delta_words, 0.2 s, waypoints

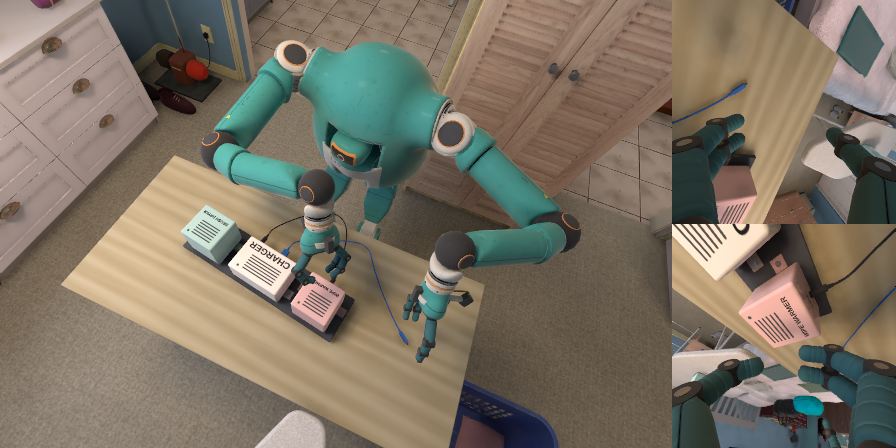R 22 747 254, 9 86 -49, 86 18 47, 33, tips 0 -29 130, 12 22 131, -12 21 131. L 230 753 133, -12 87 -48, -5 -49 -87, 90, tips 0 56 146, 12 -51 147, -12 -52 147. Base. Camera 1752, 6 88 47, 100 -7 0

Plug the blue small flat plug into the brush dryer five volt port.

R right 1 tipaway 0 close 6t500506500i500498500m500499500 L right 1 tipaway 0 close 8t500496500i500505500m500505500 B497525496
